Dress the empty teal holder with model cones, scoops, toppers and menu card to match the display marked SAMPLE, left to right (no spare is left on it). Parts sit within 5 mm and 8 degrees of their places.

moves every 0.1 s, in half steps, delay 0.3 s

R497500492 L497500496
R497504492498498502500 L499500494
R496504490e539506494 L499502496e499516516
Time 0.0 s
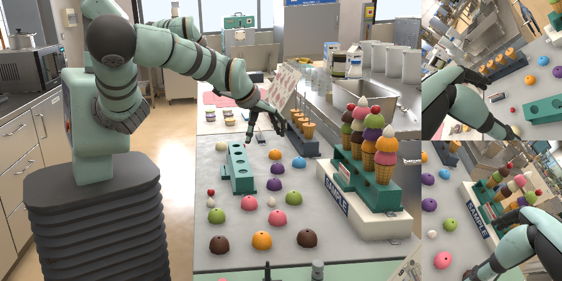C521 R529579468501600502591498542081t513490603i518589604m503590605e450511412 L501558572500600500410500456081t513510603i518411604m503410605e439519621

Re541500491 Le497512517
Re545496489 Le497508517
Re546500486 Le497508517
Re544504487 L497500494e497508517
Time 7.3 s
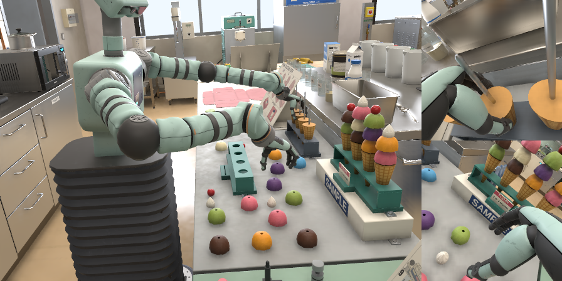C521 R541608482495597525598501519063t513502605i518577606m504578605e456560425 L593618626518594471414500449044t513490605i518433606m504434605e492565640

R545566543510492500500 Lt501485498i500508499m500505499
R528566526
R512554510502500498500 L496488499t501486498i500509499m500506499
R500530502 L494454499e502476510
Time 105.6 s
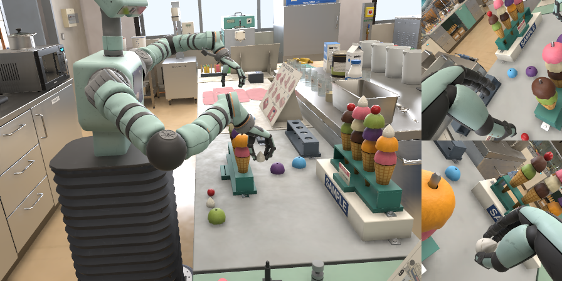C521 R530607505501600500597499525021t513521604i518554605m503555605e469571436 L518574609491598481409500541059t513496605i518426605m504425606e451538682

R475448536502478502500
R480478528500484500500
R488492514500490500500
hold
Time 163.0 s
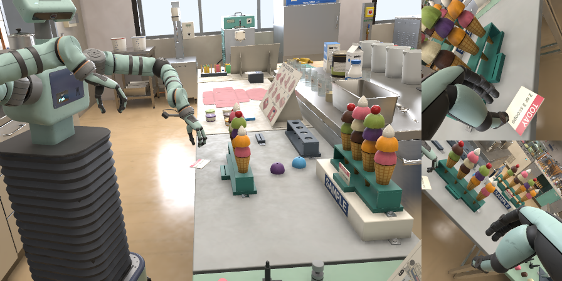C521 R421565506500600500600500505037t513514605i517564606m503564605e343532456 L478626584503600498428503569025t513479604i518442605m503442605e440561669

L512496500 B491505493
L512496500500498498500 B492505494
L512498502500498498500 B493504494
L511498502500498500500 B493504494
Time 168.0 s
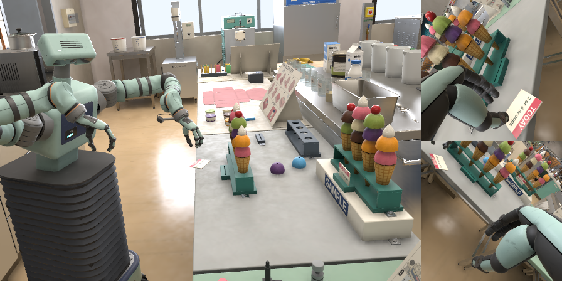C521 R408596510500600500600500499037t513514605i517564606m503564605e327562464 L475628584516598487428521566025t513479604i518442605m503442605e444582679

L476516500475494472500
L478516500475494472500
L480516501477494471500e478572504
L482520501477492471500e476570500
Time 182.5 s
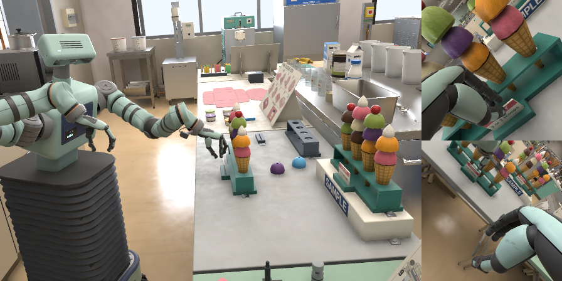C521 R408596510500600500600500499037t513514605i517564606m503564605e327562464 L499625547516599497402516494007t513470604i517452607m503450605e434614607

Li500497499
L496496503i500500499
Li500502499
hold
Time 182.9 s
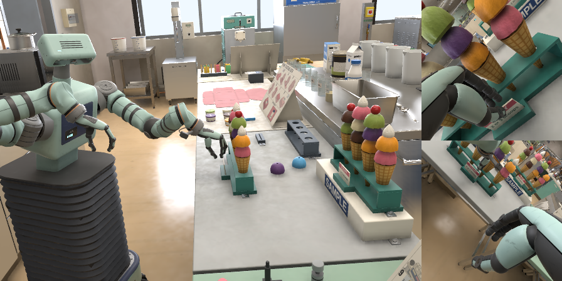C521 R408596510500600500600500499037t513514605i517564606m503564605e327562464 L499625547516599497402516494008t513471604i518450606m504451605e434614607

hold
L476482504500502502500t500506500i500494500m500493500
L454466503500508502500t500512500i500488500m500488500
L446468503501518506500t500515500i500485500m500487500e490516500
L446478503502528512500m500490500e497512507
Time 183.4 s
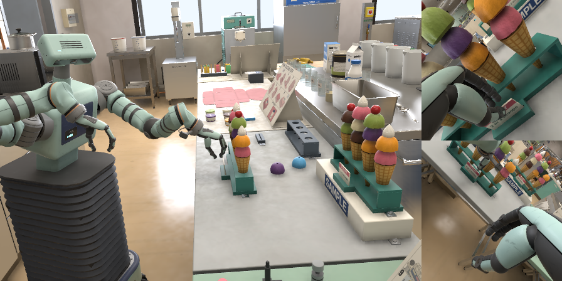C521 R408596510500600500600500499037t513514605i517564606m503564605e327562464 L499625547516599497402516494008t513471604i518450605m504451605e433614607

L452484504504532514500m500494500e504506514
L456490503506532513500e511502516
L458490503506532511500e513498516
L462490502506530511500e512496514
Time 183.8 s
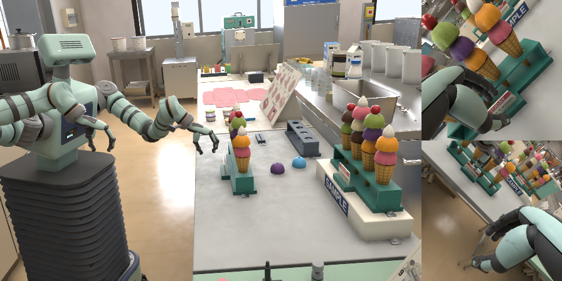C521 R408596510500600501600500499037t513514605i517564606m503564605e327562464 L488619547512599496401512507035t513485604i518436605m504437605e431618607

L470492501504524510500e510492511
L480494503503516506500e509494509
L490494504
L496496503500502502500
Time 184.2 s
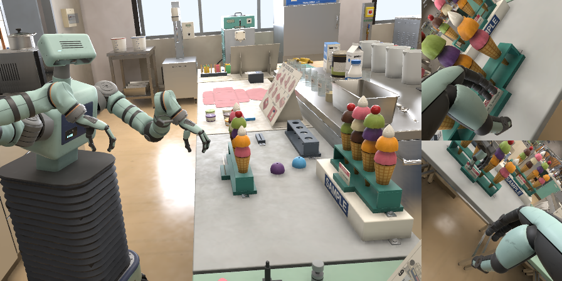C521 R408596510500600501600500499037t513514605i517564606m503564605e327562464 L479618547503600499405503530040t513487604i518434605m504434605e433619610

hold
hold
hold
hold
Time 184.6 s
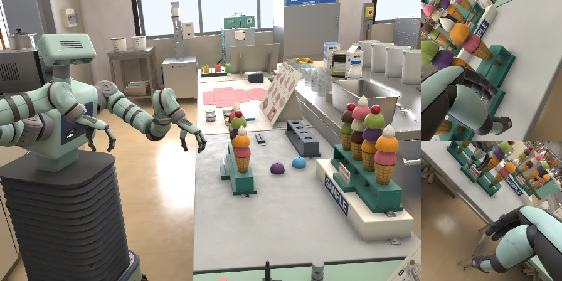C521 R408596510500600500600500499037t513514605i517564606m503564605e327562464 L477617547500600500407500537040t513487604i518434605m504434605e434618611

hold
hold
hold
hold
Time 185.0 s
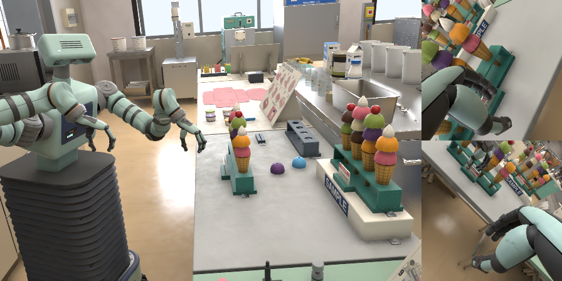C521 R408596510500600500600500499037t513514605i517564606m503564605e327562464 L477617547500600500407500537040t513487604i518434605m504434605e434618611

hold
hold
hold
hold
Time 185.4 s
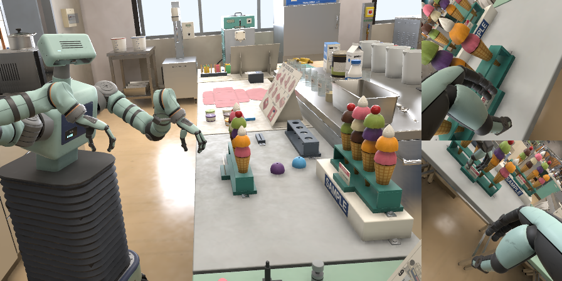C521 R408596510500600500600500499037t513514605i517564606m503564605e327562464 L477617547500600500407500537040t513487604i518434605m504434605e434618611

done
